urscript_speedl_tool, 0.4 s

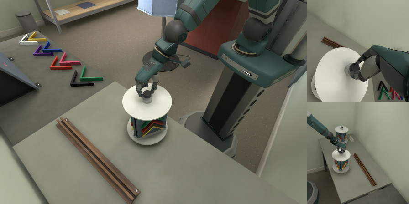R -14 441 435, 0 100 0, -87 0 -49, 17, tips 15 24 124, 15 67 125, 6 44 67. Base. Camera 706, 2 75 66, 100 -3 0

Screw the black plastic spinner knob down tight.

speedl(in_tool([0.000, 0.000, 0.000, 0.00, 0.00, 0.00]), a=5)
rq_move(219)
set_thumb([-0.005, -0.050, 0.009])
set_index([-0.005, 0.047, 0.010])
set_middle([0.000, 0.000, 0.003])
set_base([0.000, 0.000, 0.000])
